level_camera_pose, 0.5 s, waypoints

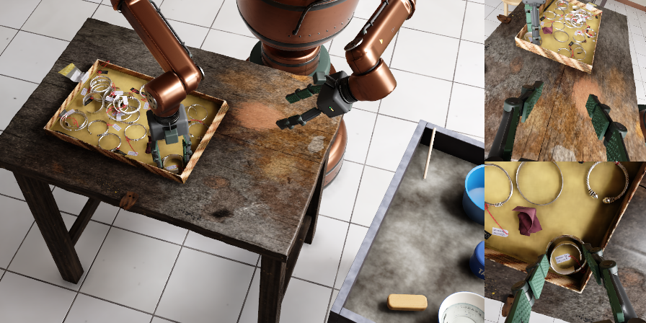R -181 1420 1063, -1 100 4, 97 0 26, 61. L 125 1287 1112, -69 68 25, 31 -3 95, 76. Camera 1459, 0 80 59, 100 0 0
R455855516499600504597500526061 L531822528431568525531497595076

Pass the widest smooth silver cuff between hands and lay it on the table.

R455855516499600504597500526048
